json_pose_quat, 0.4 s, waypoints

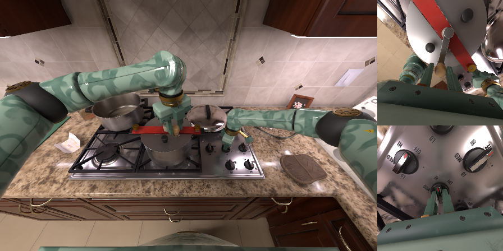R 512 -202 35, 0 1 -100, -86 51 0, 13. L 430 50 262, 1 -1 -100, 60 -80 1, 31. Base. Head 0 45. Camera 111 1 596, 71 0 -71, 0 -100 0
{"right": {"position": [0.512, -0.202, 0.035], "rotation": [0.001, -0.495, 0.869, 0.003], "gripper": 0.013}, "left": {"position": [0.430, 0.050, 0.262], "rotation": [0.004, 0.949, 0.316, 0.003], "gripper": 0.031}, "base": [0.000, 0.000, 0.000], "head": [0.001, 0.785]}

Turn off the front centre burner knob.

{"right": {"position": [0.514, -0.204, 0.036], "rotation": [0.000, -0.493, 0.870, 0.001], "gripper": 0.000}, "left": {"position": [0.415, 0.106, 0.262], "rotation": [-0.001, 0.998, -0.061, -0.001]}}
